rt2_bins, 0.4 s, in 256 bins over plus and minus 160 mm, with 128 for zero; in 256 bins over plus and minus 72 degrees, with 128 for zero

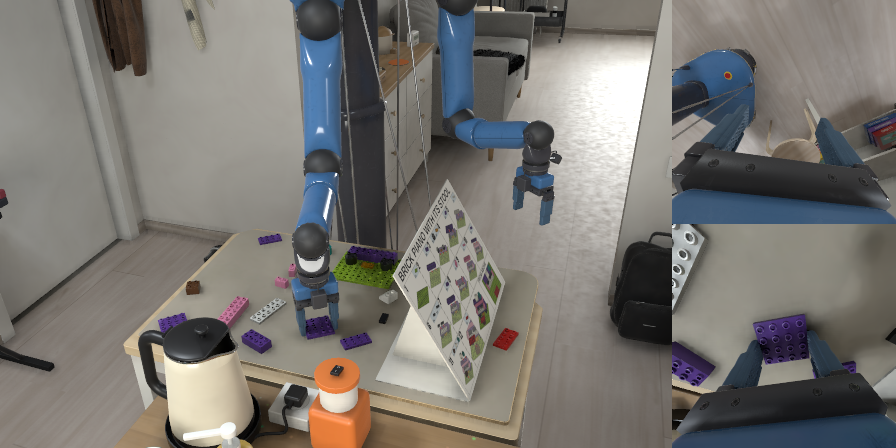R 470 -479 24, 0 0 -100, 26 97 0, 63. L 420 213 72, 0 0 -100, 100 -6 0, 94. Base. Camera 1527 -988 938, -77 41 -49, 50 86 -6

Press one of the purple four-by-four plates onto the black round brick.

0 114 156 150 128 128 141 112 128 128 128 128 128 128 0 128 128 128
